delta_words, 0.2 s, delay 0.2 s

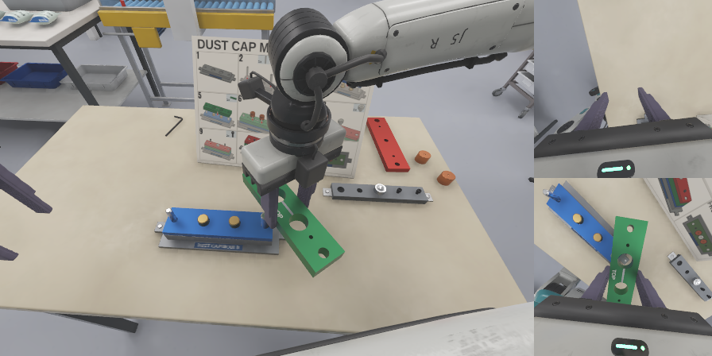R 35 349 212, 0 100 0, 85 0 53, 58. L -389 335 169, 0 100 0, 6 0 100, 70. Base. Camera 467, 0 78 63, 100 0 0

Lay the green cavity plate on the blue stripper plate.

R left 80 up 3 away 10 ccw 34 close 10 L right 0 tipaway 0 B500500500
